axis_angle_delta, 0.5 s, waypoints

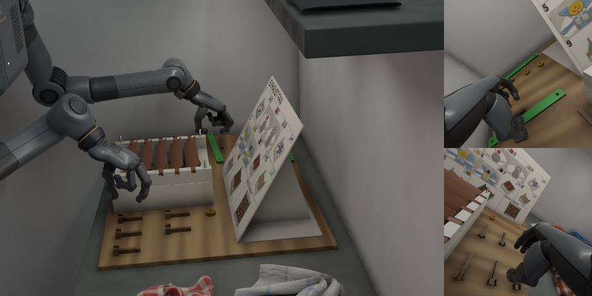R 355 -124 122, 1 -1 -100, 96 -28 1, 45, tips 17 16 123, 26 77 125, 6 77 124, -13 41 66. L 580 380 70, -1 2 -100, -100 -6 0, 19, tips 17 -22 108, 26 -71 109, 6 -44 75, -13 -40 67. Base. Camera 496 -1497 741, 5 93 -36, 100 -8 -5

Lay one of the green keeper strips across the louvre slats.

right position: 0.0 0.0 0.0; gripper: 4.5; thumb: 0.0 0.0 0.0; index: 0.0 0.1 -0.1; middle: 0.0 0.0 0.0; ring: 0.0 0.0 0.0
left position: 0.2 -0.3 -5.8; rotation: -0.97 -0.23 -0.12 1.0; gripper: 2.0; thumb: 0.0 0.0 0.0; index: 0.0 0.0 0.0; middle: 0.0 0.0 0.1; ring: 0.0 0.0 0.0
base: 0.0 0.0 0.0
